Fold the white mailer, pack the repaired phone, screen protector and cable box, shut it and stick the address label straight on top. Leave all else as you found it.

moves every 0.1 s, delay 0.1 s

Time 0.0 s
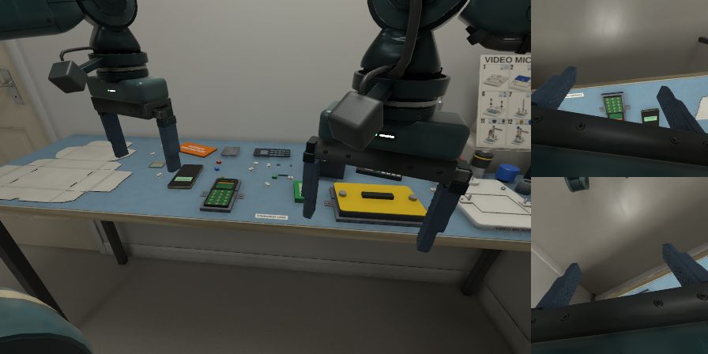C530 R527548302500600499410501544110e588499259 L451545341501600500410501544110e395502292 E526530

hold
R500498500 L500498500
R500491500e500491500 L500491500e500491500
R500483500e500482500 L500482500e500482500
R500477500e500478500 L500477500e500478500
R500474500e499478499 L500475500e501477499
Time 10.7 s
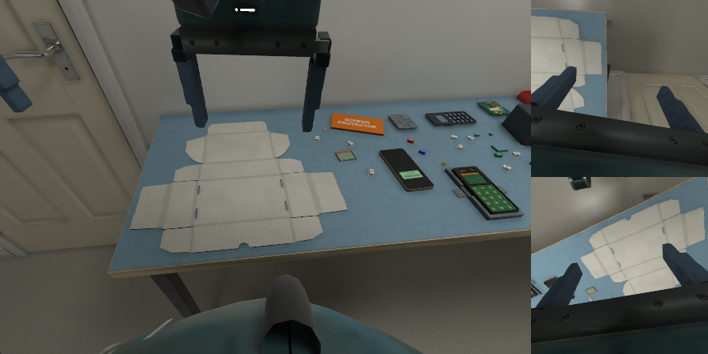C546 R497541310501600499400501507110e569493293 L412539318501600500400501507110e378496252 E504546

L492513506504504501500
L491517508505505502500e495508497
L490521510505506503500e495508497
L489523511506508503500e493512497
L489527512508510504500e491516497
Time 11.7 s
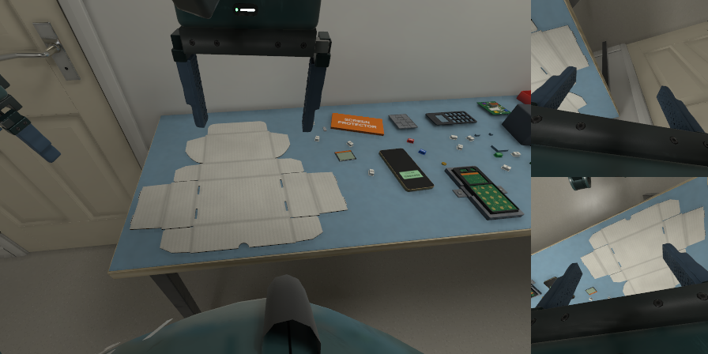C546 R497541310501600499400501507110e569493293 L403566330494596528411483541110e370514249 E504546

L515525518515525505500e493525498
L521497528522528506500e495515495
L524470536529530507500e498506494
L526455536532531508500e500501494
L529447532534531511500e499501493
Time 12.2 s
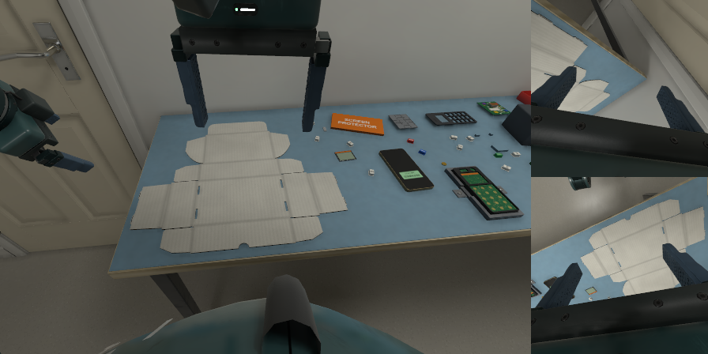C546 R497541310501600499400501507110e569493293 L414565345507576565445449566110e367521246 E504546

L530443525536531514500e499503493
L529441520539529516500
L529440513543528519500
L533443503544527522500e497517499
L539447491545527524500e497520502
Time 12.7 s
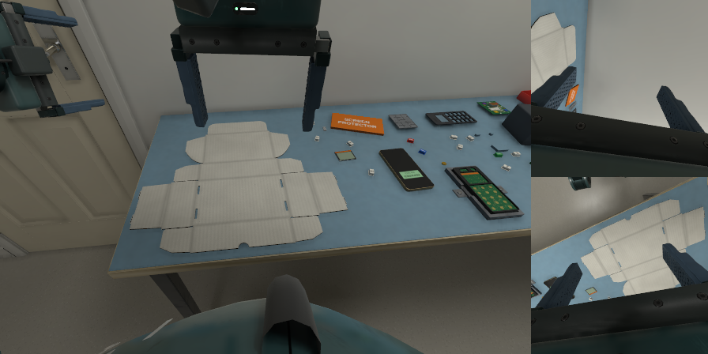C546 R497541310501600499400501507110e569493293 L430533355538522590499403524110e366526244 E504546

L544454479546527525500
L547465469545526526500
L547479462543525526500
L545493458540525526500
L543505455539525526500
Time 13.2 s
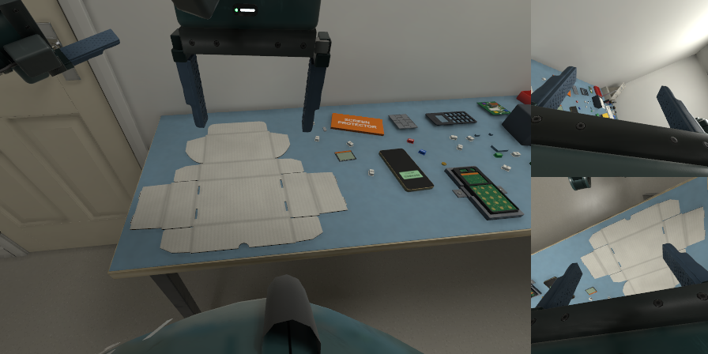C546 R497541310501600499400501507110e569493293 L454515340578483561534431437110e366535248 E504546

L539517453538525526500e502513515
Re500498500 L534527454537525526500e503509515
L528537455536525527500e503508517
L521544458535526528500e503507518
L512549464532526528500e504504518
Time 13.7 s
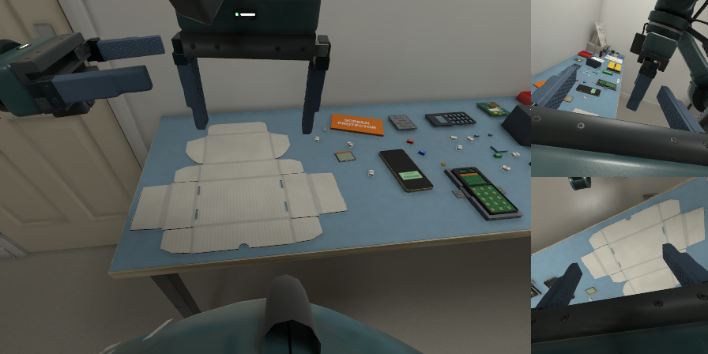C546 R497541310501600499400501507110e569493293 L473528314599504510509507401110e368541257 E504546

L503551470530526527500e505501519
L495552477528525527500e505500517
L488551485526524527500e505500517
L482548492524522527500e506497517
L476543498522521527500e505495515
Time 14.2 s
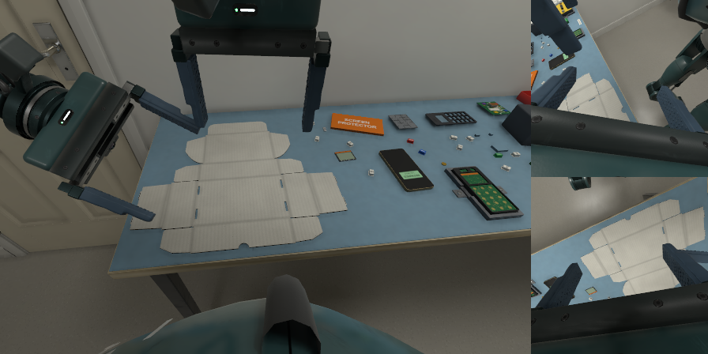C546 R497541310501600499400501507110e569493293 L472557301581555481451548427110e370541266 E504546

L473536502519520526500e505496514
L471530506517518524500e505494513
L471524510515515523500e504493511
L471518512513513522500e505494511
L472513512511512520500e506495510
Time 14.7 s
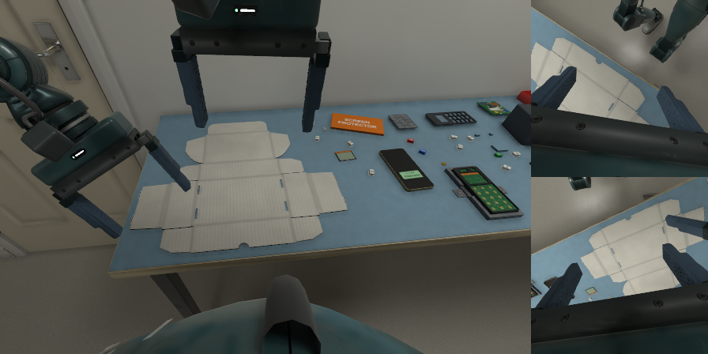C546 R497541310501600499400501507110e569493292 L457574305540591486412533466110e373537272 E504546

L474509512509510519500e504495508
L477505511508508516500e504495507
L480502510506507514500e504493506
L484501508505506512500
L488500507504504509500
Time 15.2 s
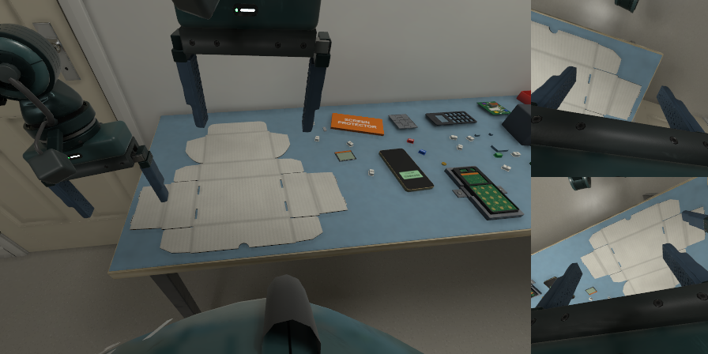C546 R497541310501600499400501507110e569493292 L444577311508600496401507486110e375534276 E504546

L491500505503502506500
L495500503502501503500
hold
hold
R511517505500499500460 L501509501500500500460
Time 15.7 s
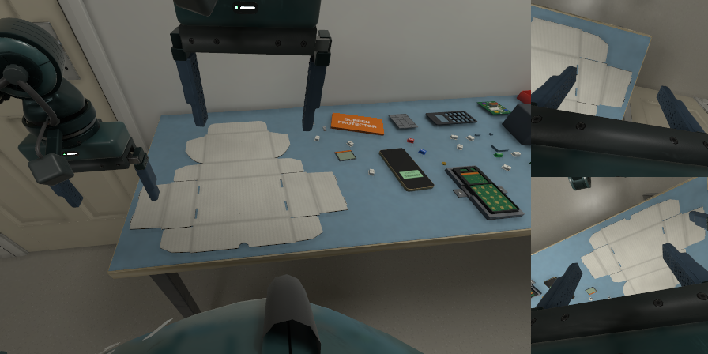C546 R497541310501600499400501507110e569493292 L440577313500600500401500489110e375534276 E504546

R523533509500498500460 L501519502500500500460
R527539512500497500460 L502524503499500500460
R527539511500497500460 L502523502500500500460
R526538511500497500460e523519503 L501523502500500500460
R526538511500497500460e523518501 L501522502500500500460
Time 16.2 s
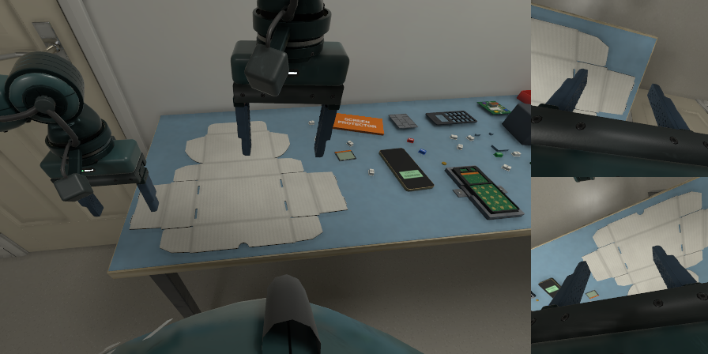C546 R511561315501600499400501502072e582503295 L441589314500600500401500489069e376538277 E504546

R526539511500497500460e522519500 L501523502500500500460
R526539511501497500460 L501523501500500500460
R526538511501497500460 L501522501500500500460
R526538510500497500460 L501522501500500500460
R525539511500498500464 L500521501500500501467
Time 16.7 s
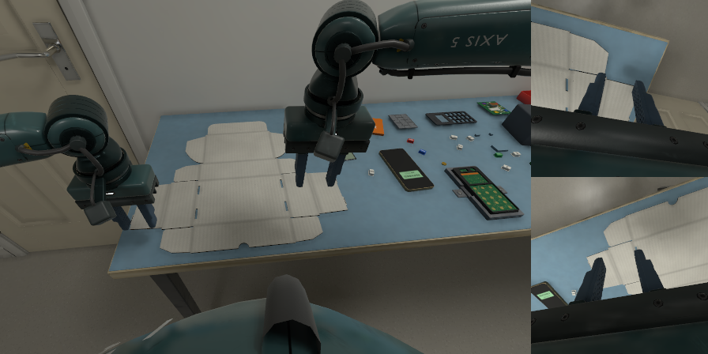C546 R524581321500600500400500497031e594515295 L442601315500600500401500489029e376542278 E504546

R523540510500498500500 L500520500
R519542508500497500500e510519499 L500517500
R515544506501497500500 L500514500
R510541504501498500500 L500511500
R505536502500498500500 L500509500
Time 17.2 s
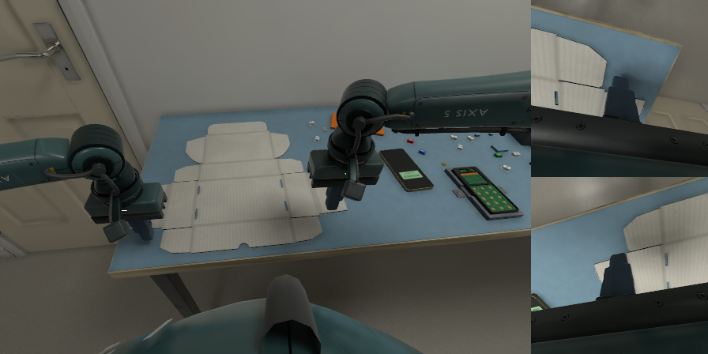C546 R534604324500600500400500491000e599527295 L442611315499600499401499489000e377545279 E504546

R502527501 L499507500
R500518500500499500500 L500506499
R500509500
hold
R500501501
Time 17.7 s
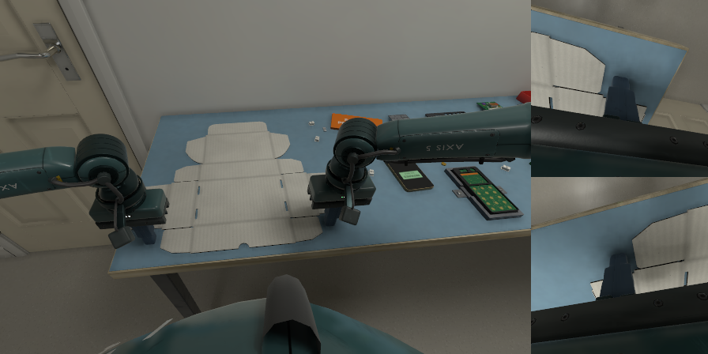C546 R535615325500600500401500489000e599532296 L442613315499600500401499489000e377546279 E504546

hold
R499501500 L501502500
R495501499 L505501501
R491501497 L510501502
R490501496 L511501502
R492501497 L508501501
R495499499 L504499501
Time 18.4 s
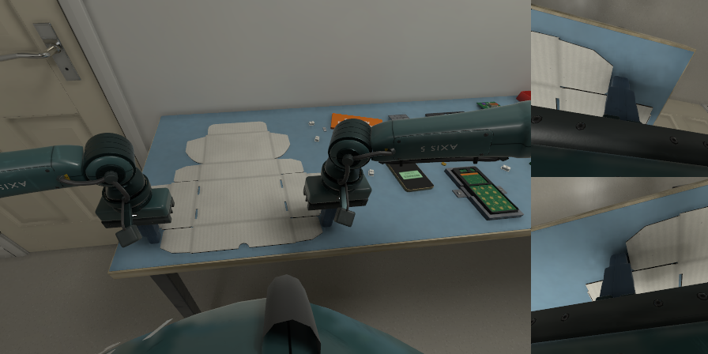C546 R532615324500600500401500489000e596532297 L445613316499600500401499489000e379546282 E504546

R497496499 L503496500
R497491499 L503491501
R496488499 L504488501
R494486500 L506487501
R493486499 L507486501e501491504
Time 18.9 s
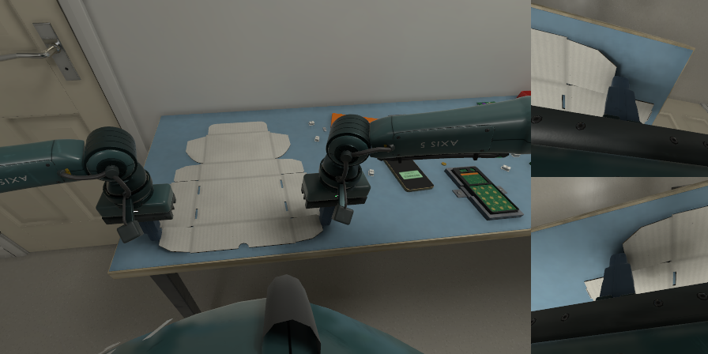C546 R532611324501600500401501490000e596530297 L445609316499600499401499489000e380545283 E504546

R491487498e496491501 L508487501e503493505
R492490498 L508490501
R494494499 L506495500
R498498499 L502499500
R509504501 L491504498
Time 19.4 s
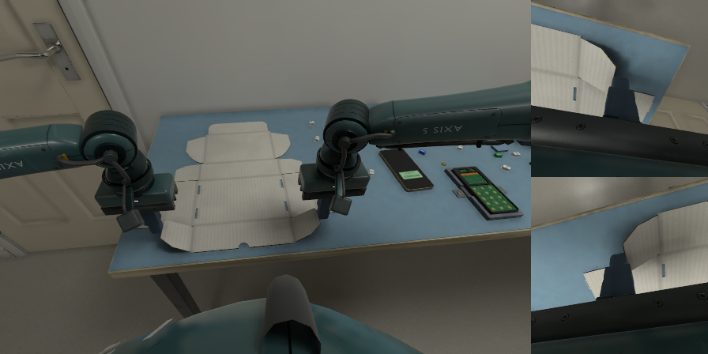C546 R530606324501600500401501490000e595527297 L447604316498600500401498489000e380543284 E504546

R519509502 L481509497
R516516502 L484517498
R505521500 L495521499
R494516500 L505515501
R488506499 L511506501
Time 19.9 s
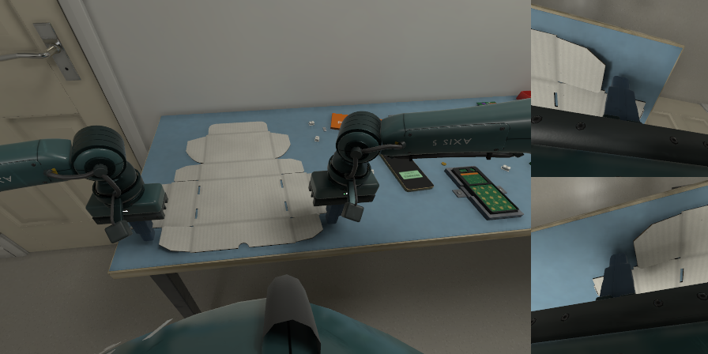C546 R535614324500600499401500489000e598532296 L442612315499600499401499489000e378545280 E504546

R491497499 L510498501
R495492499 L505493501
R494488499 L506488501
R491486499 L509485501
R487485498 L513484502
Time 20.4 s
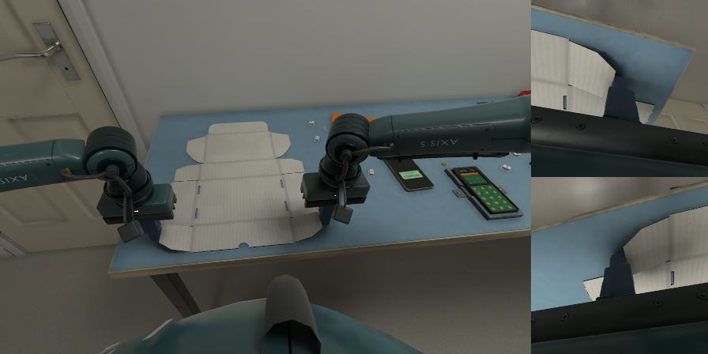C546 R531611324500600500401500490000e596530297 L446609316499600499401499489000e380545283 E504546

R483485498 L516486502
R479487497 L521488503
R477492497e484493507 L524491503
R475496497 L525495504e516497519
R476497497 L524498503
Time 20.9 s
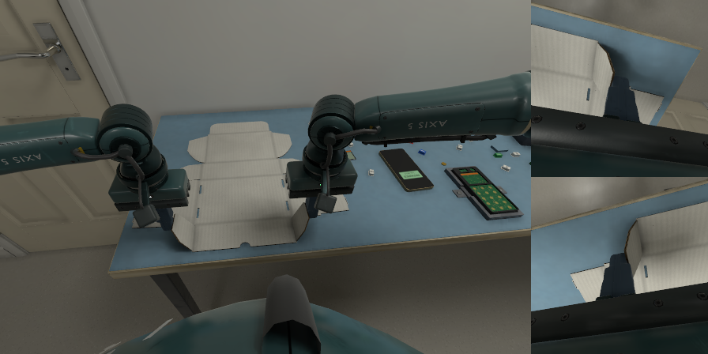C546 R521604322500600500401500489000e588526300 L456602317499600499401499489000e387543292 E504546

R477501497 L522502503
R479506498 L521506503
R482511498 L518511502
R485514498 L515515501
R491517499 L509517501
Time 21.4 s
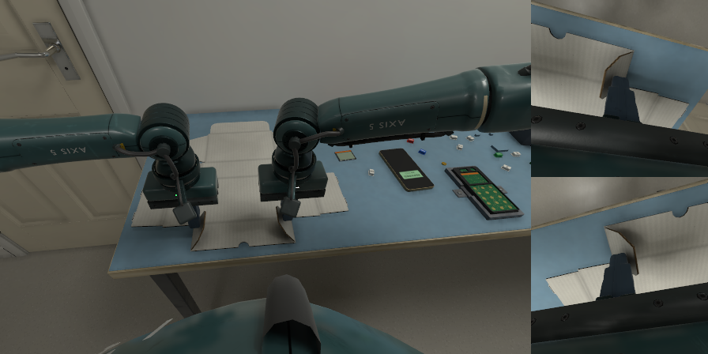C546 R510606321500600500401500490000e578529304 L468605318499600499401499489000e396546300 E504546

R497518500 L502518501
R500515500 L499515500
R501509501 L499509500
R501504500
R501504500 L500504500
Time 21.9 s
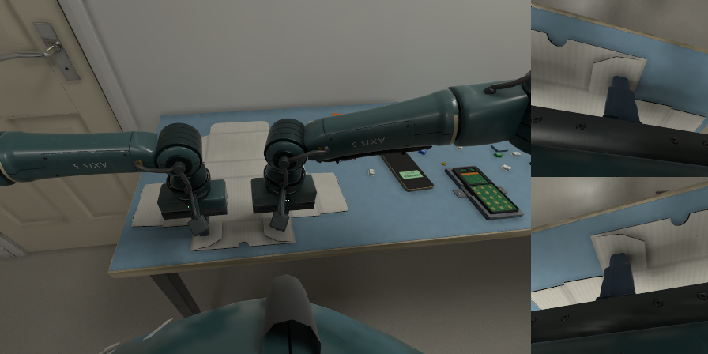C546 R508613321500600500401500489000e577532305 L469611319500600500401500489000e397548300 E504546

L500504500500500500500
hold
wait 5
R501502500 L500502500
R501493500 L500493500
R501482500 L500482500
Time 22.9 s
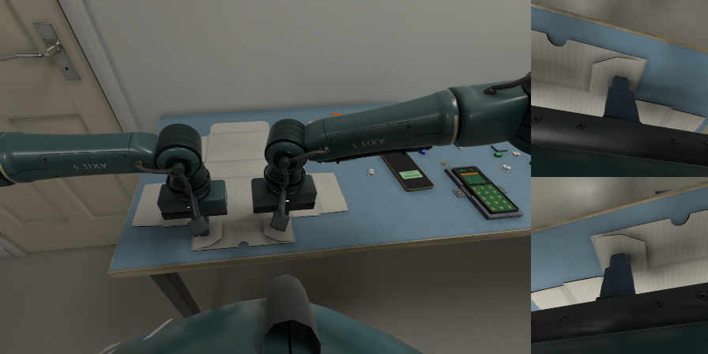C546 R508612321500600500401500489000e577531305 L469611318500600500401500489000e397548300 E504546

R501473500 L500473500
R501470500 L499470500
R502473500 L498472500
R504476504 L495477503
R507485522e502492498 L488486520
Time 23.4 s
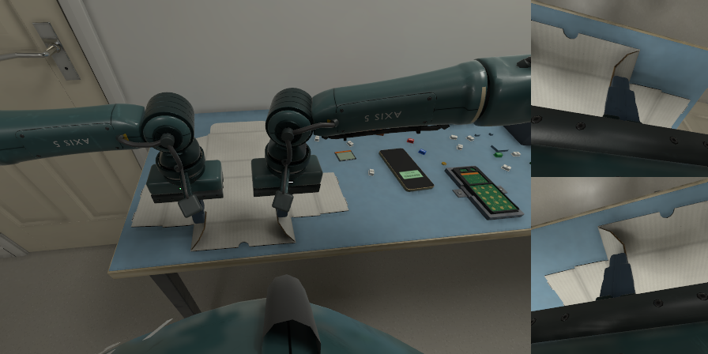C546 R509597322500600500401500489000e580524303 L468595319500600500401500489000e395542299 E504546

R510496541e497500501 L481497538
R514504549 L475504545
R519507548 L471507542
R522508546 L468508539
R523509545 L467510538
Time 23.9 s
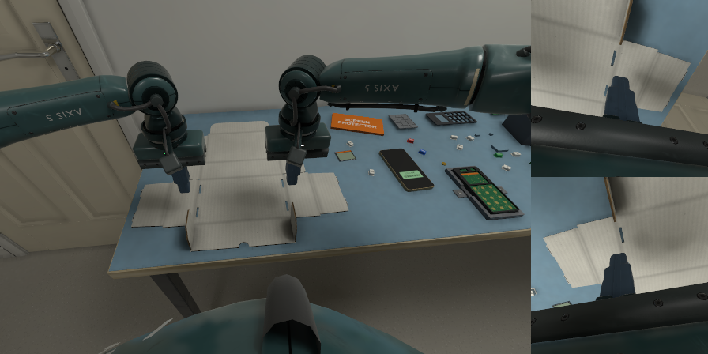C546 R517598344500600499401500489000e578528304 L456596338500600499401500489000e393542297 E504546

R524511545 L466512538
R523514543 L467514536
R519523536 L473522530
R514531527 L480531523
R508530515 L489530512500500501500e506508504
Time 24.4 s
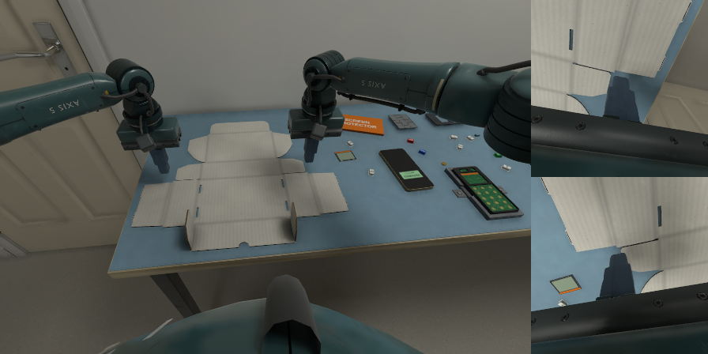C546 R528607366500600499401500489000e570538307 L439605358500600500401500489000e394546298 E504546

R503523505 L497523504
R501512501 L500511500
R500504500 L500504499
hold
hold
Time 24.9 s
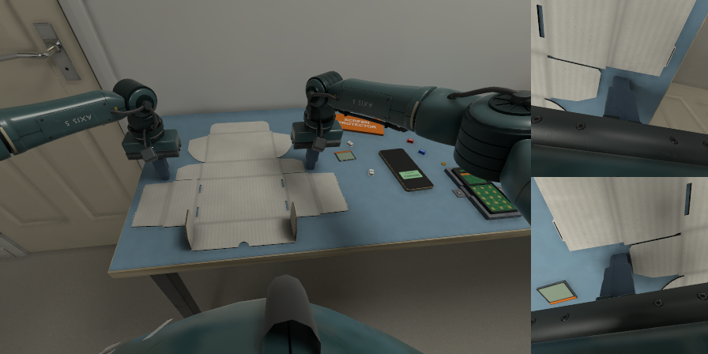C546 R530615369500600500401500489000e568542307 L437613360500600500401500489000e395547299 E504546

R498502500 L506502502499501500500
R496501500500501500500 L512501505499502500500
R494501500 L514501505
R494501500 L509501503
R495499500 L505499501
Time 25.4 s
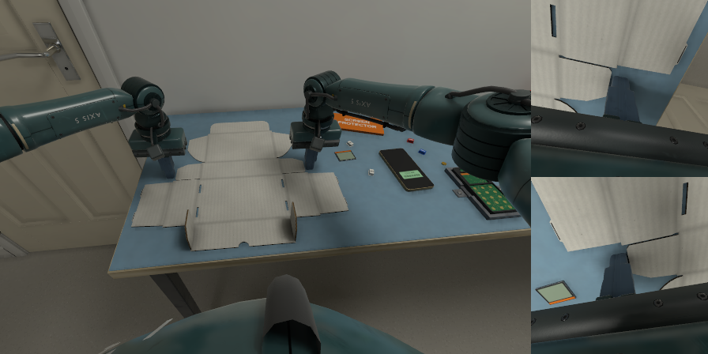C546 R529615369501600500400501490000e567542307 L441612362499600499400499491000e398547301 E504546

R497496500 L503496500
R498491500 L503492500
R497488499 L503488500
R495487499 L505487500
R493487499 L506486501
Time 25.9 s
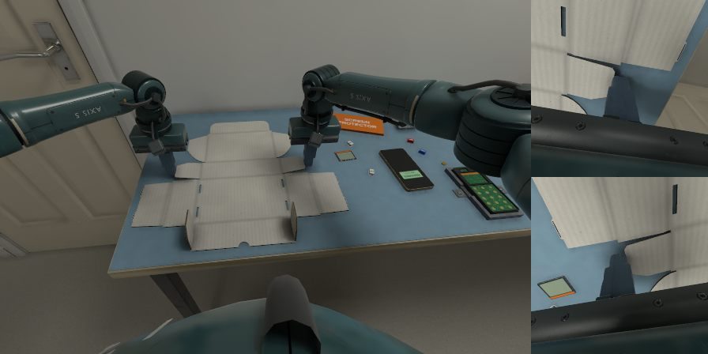C546 R528610368501600500400501490000e568539307 L442608362499600499400499491000e398545301 E504546

R492488499 L508487501
R492490498 L508490501
R494494499 L506494500
R499499499 L501498499
R510505501 L490504498
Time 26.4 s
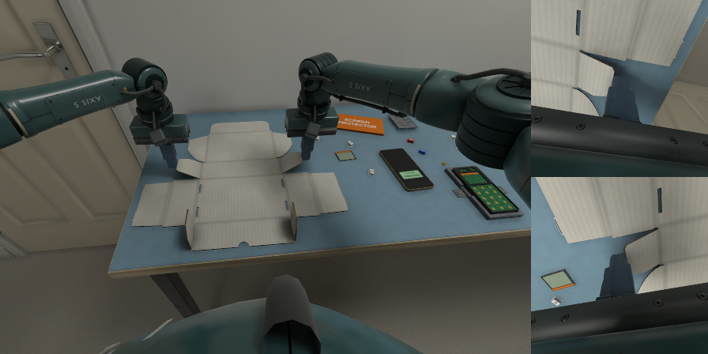C546 R526606368500600500400500490000e567537307 L444604362499600499400499491000e399544302 E504546

R519510502 L481509498
R516517501 L484517498
R505521500 L494522499
R495516500 L505516501
R489506499 L512505501
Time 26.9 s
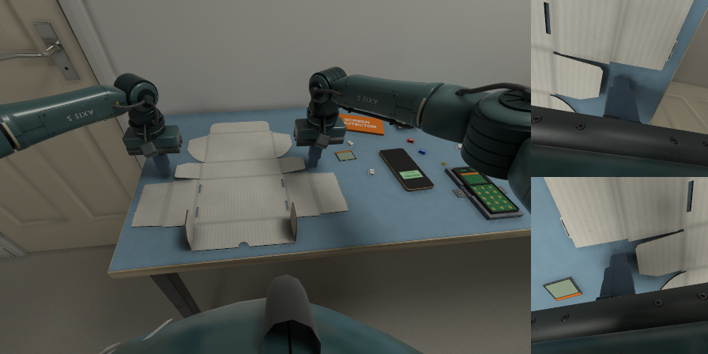C546 R530614368500600500401500490000e569542307 L440612361500600499400500491000e397547300 E504546

R490498499 L509497501
R494492500 L505493500
R495488500 L506488501
R492486499 L509485501
R487485498 L513485501
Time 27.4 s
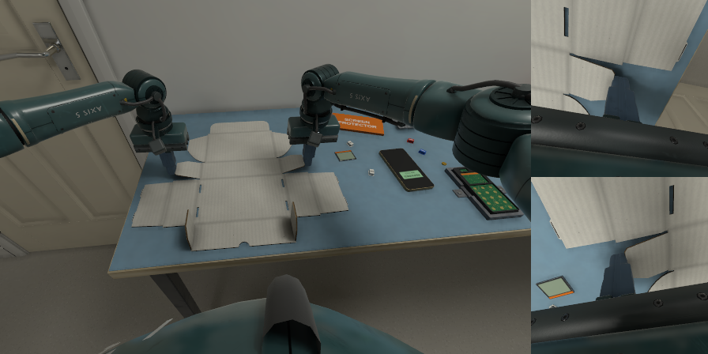C546 R526609368500600500400500490000e567539307 L444607362499600499400499490000e399545302 E504546

R483485497 L516485502
R479488497 L521487502
R476492497 L524491503
R474496497 L526497503
R476497498 L525498503
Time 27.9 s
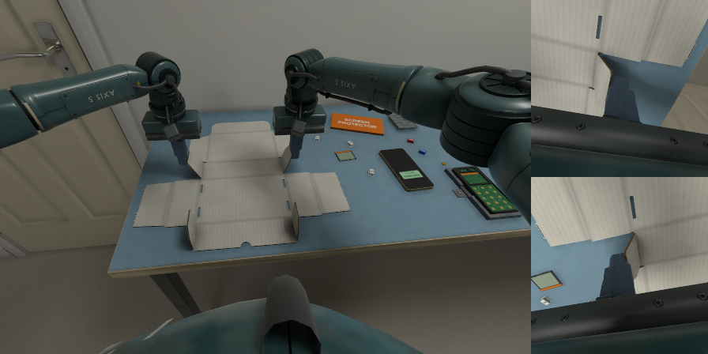C546 R515603367500600500400500490000e560537308 L455601363500600499400499491000e405543306 E504546

R478502497 L523502502501500500500
R479507498 L521506502
R482511499 L518511502
R485514499 L514515502
R492517499 L508518501
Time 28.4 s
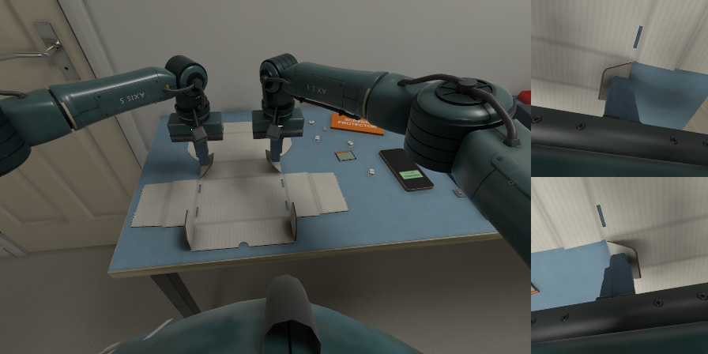C546 R505607366500600500400500490000e550540307 L465605364499600500400499491000e413545310 E504546

R497518500 L503518500
R500515500 L500514500
R501510500 L499509500
L499505500
hold
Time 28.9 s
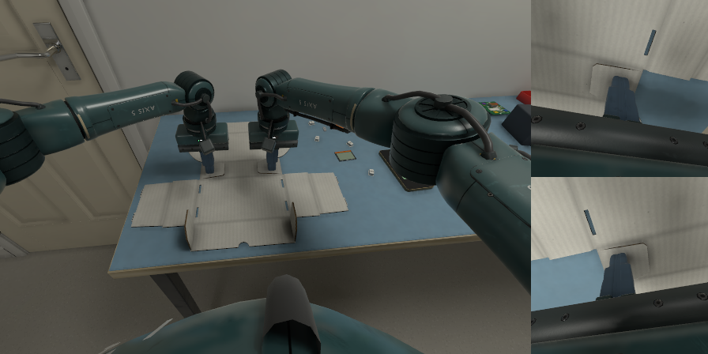C546 R504613366500600500400500490000e548543307 L466611364500600500400500491000e414548310 E504546

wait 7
R501502500 L499502500
R501493500 L499493500
R501482500 L499482500
R500473500 L500473500
R501470500e503480501 L499470500e499492501
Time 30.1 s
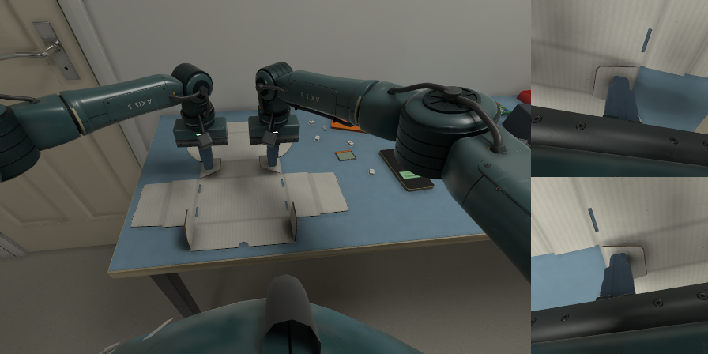C546 R504606366500600500400500490000e550539307 L465604364499600500400499491000e413545310 E504546

R503472500 L498472500e497484500
R504476499500500500540 L496477500499500500540
R505484492504500500500 L494486502496500500500
R507491485509501501500 L493496504492500499500
R508494482511500501500 L494499504491500499500
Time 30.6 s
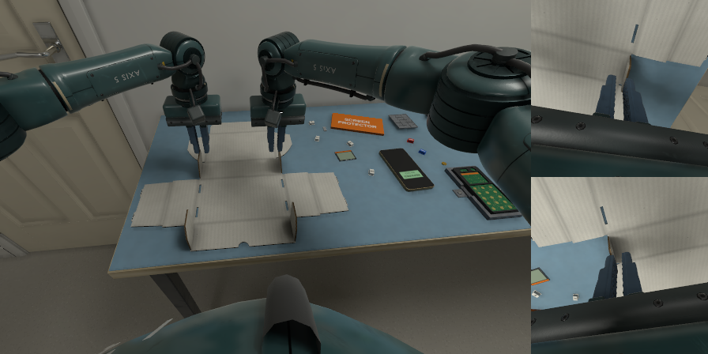C546 R507595363500600507400500491018e561529307 L463594365500600494400500491021e414540310 E504546

R508494479512500501500 L493500504490499499500
R507494473515500502500 L490500505488499499500
R508495467517500502500 L488499506486500499500
R508496461518500501500 L493499504490500499500
R507496458520500501500
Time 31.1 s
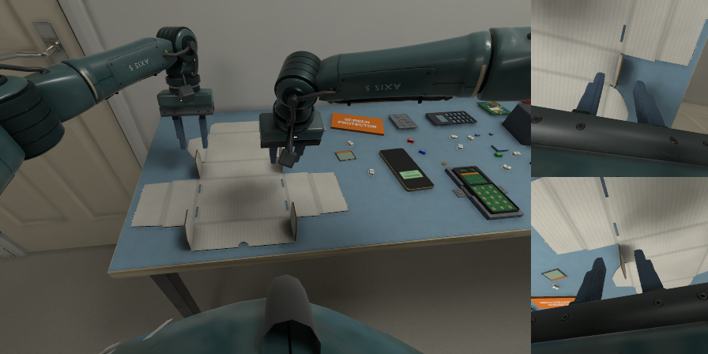C546 R512592345497591540400501491040e580518302 L458594367503596472400500490040e425540314 E504546

R506496457521500502500 L499506500
R506496456521500502500 L499513500
R507498457519500502500 L499517500
R506502459516500502500 L499518500
R504516470510500501500 L500518500500500500500
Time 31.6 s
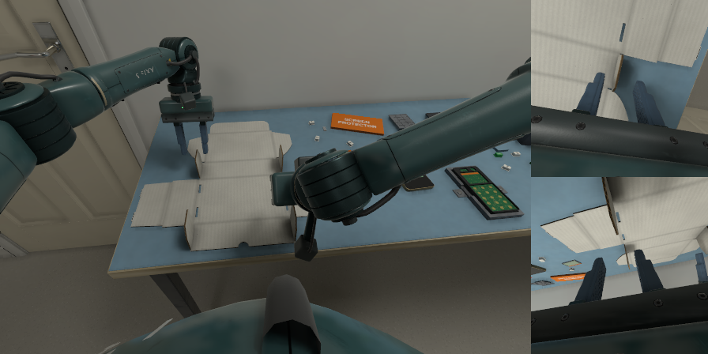C546 R516590323494573568400500491040e584516300 L458600367502596472400500490040e425543314 E504546

R502532485504500501484 L500517500500500500484
R501533495 L500511501
R500524499 L500504500
R500513500
hold
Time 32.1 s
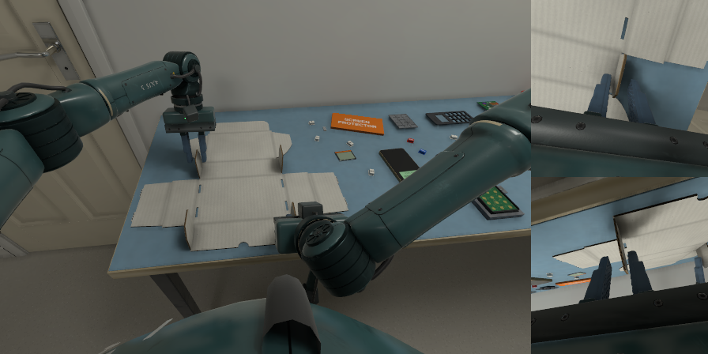C546 R516604319493570571400500491024e580526303 L458605367502596472400500490024e426546314 E504546

hold
hold
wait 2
R498500500 L499500500
R498500501500499500497 L498500500500500500497
R498500501
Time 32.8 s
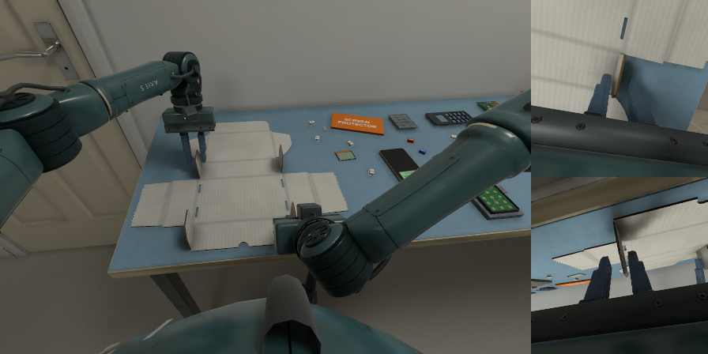C546 R516604319493571571401500490021e580526304 L457605367502596472400500490021e426546314 E504546

R500500500500500500497 L500500500500500500497
L500500500500500500497
R500500500500500500497 L500500500500500500497
L500500500500500500497
R500500500500500500497 L500500500500500500497
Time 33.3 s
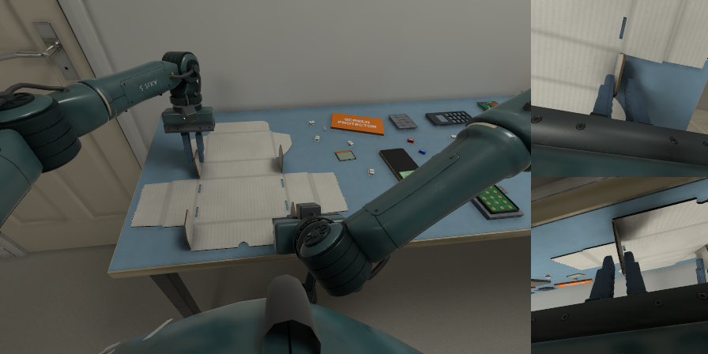C546 R515604319493571571400500490015e580526304 L457605367502596472400500490015e426546314 E504546

L500500500500500500497
R500500500500500500497 L500500500500500500497
hold
R500500500500500500497 L500500500500500500497
hold
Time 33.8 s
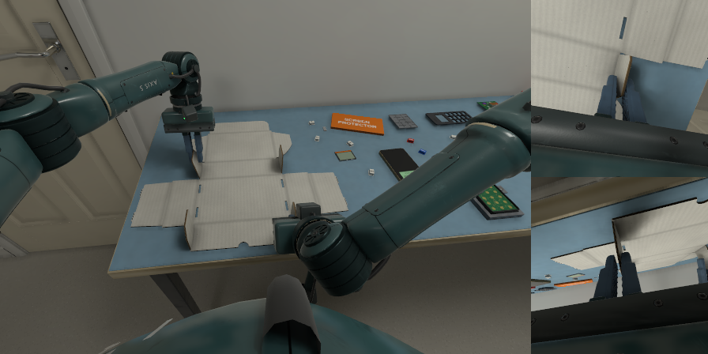C546 R515603320492570571401499490003e580526304 L458605367503596472400500490005e426546314 E504546

L498500501500500500497
hold
R502501500498500499497 L498500501501500501500
R502499502491500498500 L498499500504500502500
R501497505484501497500 L498498499508500502500
